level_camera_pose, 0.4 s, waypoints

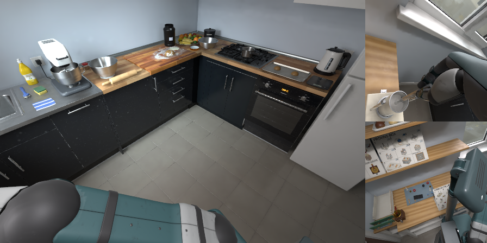R -657 542 39, 0 100 0, -100 0 -9, 0, tips 15 40 124, 21 56 126, 4 53 125. Base. Head -36 42. Camera 805, 0 67 75, 100 0 0
R336636260500600500400500491000t500500500i500500500m500500500 B500500500 E500500

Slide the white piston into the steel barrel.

R336650260t502510496i499492497m500498499
